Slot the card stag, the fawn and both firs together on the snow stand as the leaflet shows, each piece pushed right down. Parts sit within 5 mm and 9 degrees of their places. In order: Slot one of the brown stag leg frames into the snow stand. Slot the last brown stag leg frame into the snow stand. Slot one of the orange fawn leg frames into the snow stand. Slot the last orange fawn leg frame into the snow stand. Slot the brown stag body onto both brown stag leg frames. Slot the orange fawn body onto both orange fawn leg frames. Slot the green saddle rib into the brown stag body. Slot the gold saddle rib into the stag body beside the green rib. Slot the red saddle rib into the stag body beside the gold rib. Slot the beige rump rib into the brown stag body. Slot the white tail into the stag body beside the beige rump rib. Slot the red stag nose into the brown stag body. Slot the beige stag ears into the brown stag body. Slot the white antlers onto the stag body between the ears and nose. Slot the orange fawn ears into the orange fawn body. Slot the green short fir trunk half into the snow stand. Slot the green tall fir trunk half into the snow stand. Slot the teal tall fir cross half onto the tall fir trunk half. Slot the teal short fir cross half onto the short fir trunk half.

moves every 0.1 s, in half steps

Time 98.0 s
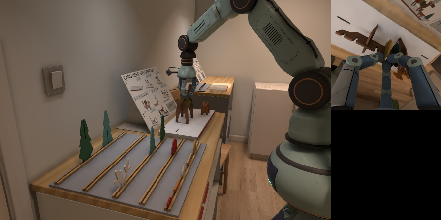C516 R525564539499600501536500593008t500486646i509507645m492507646e573463476

Rt500499500i503501501m495501500
Rt500499501i504501502
hold
Rt500499501i503501501m498501501
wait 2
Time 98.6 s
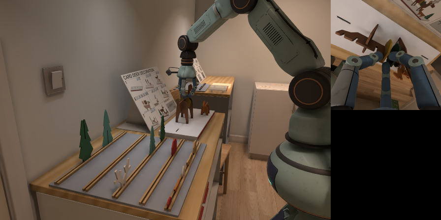C516 R525564539499600501536500593016t500484647i513508647m487508647e573463476

R500488500t500497500i503501500m497501500
R499474498
R497470484500498500500i502501500
R493474466500492500500
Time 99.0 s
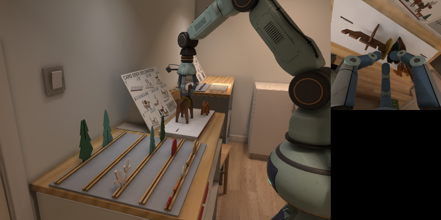C516 R525560537499600501536500593021t500482647i516509647m484509646e574462475

R490482449500482500500
R486490440500474500500
R487498436500468500500
R487502436500466500500
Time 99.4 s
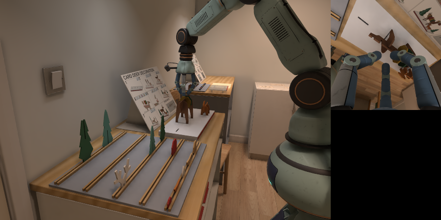C516 R523557525498600501518499598021t500481647i516509647m484509646e575457467

R487502438499464498500
R487504438499464498500
R486506439498464501500
R487508436498464501500
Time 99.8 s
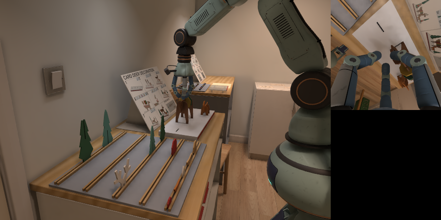C516 R520558511499600500491499600021t500481647i516509647m484509646e576453460

R487508438499464498500
R487510438499464498500
R487510438498464501500
R487512438498464501500
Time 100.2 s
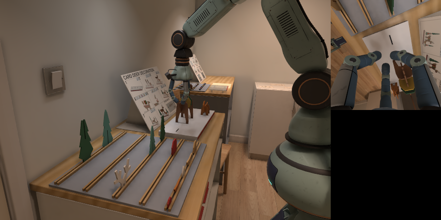C516 R517560497499600500463500593021t500481647i516509647m484509646e576451454

R488512440500464500500
R487512438500464500500
R487514438500466500500
R488516440497466499500
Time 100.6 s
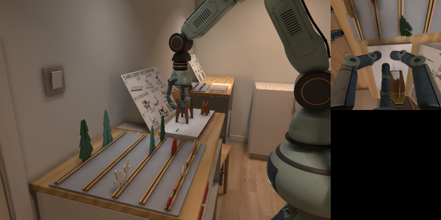C516 R514563483499600500439499579021t500481647i516509647m484509646e576450450

R486516440497466499500
R487516438500464500500
R488518440500464500500
R488520440500464500500
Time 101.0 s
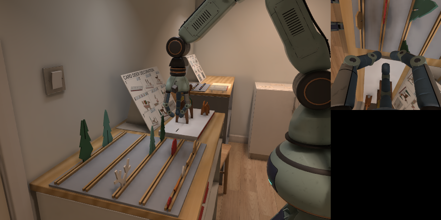C516 R512567470500600500420500560021t500481647i516509647m484509646e574450446

R487522442498464501500
R487522442498466501500
R490526443500470500500
R490530448500476500500
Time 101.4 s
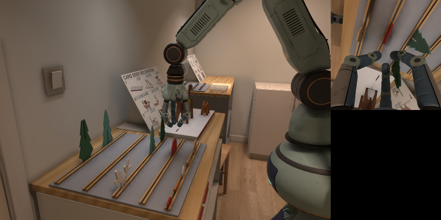C516 R509572457500600500407500538021t500481647i516509647m484509646e571452442

R492530462498486501500
R496526477498494501500
R500514491
hold
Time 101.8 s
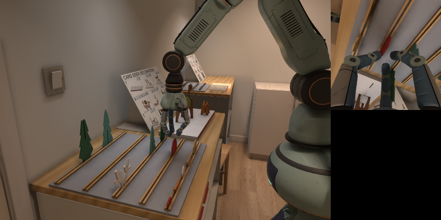C516 R508578451500600500405500531021t500481647i516509647m484509646e567454441

hold
R500500500
R500502500
R501514497
R502526495t500505500i496498500m504498500
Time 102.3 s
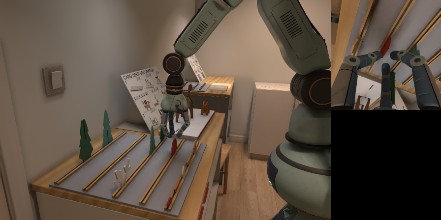C516 R508580451500600500405500532021t500481647i516509647m484509646e566454441

R500532496
R499530498t500506500i496498500m504498500
R502518499t500505500i496497500m504498500
Rt500505500i496497500m504498500
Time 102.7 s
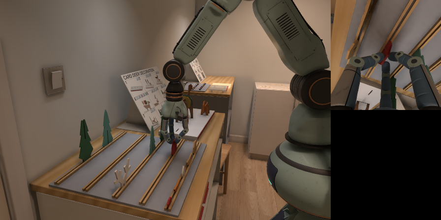C516 R508585450500600500405500532010t500488647i511507647m488507647e563456442

Rt500506500i495497500m504497500
Rt500500499i500500499m505497500
Rm505496499
Rm506496499
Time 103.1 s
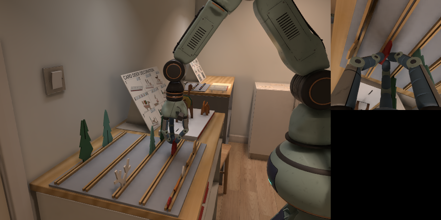C516 R508585450500600500405500532007t500487647i510506646m493505648e563456442

Rt500511496i489493495m509494494
R500488500t500524487i475485483m523486482
R499472503t500533478i466480469m532480467
R502460514500502500500t500532476i466479465m534478462
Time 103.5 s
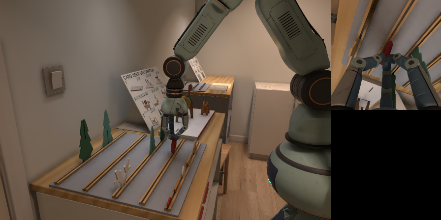C516 R508581451500600500405500532000t500492646i505505645m495505646e565455441

R503454527500508500500m534478463
R505456540500518500500i467479466
R509460549502526499500
R511462554501532497500
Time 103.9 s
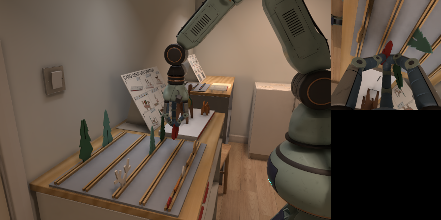C516 R510571460500600500411500546000t500492646i505505645m495505646e571451443

R510464557499536498500
R508466556500536500500
R509470555502536499500
R510470557502536499500
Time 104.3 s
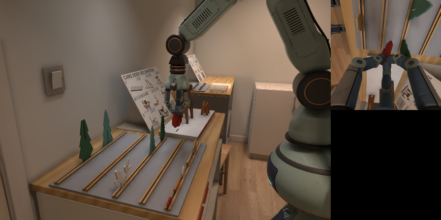C516 R512564473500600500427500569000t500492646i505505645m495505646e575450446

R511470559500536500500
R509472559500536500500
R509474559502536499500
R509474559502536499500
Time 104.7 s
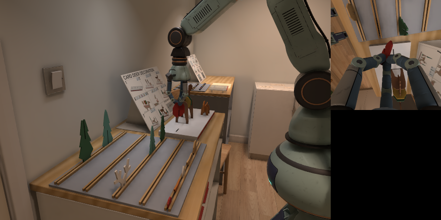C516 R514558486500600500449500586000t500492646i505505645m495505646e577449449

R512474560500536500500
R512476560500536500500
R512476560502534499500
R510478561502536499500
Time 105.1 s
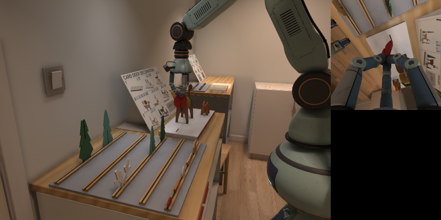C516 R517552499500600500474500597000t500492646i505505645m495505646e578450453

R510480561500536500500
R510480561500536500500
R513480562502536499500
R512484560502536499500
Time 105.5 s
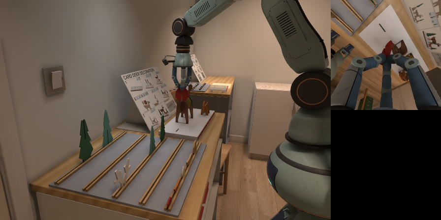C516 R519548512500600500501500600000t500492646i505505645m495505646e578452458

R511486563500536500500
R512488565500534500500
R511494563502532499500
R510504561502528499500
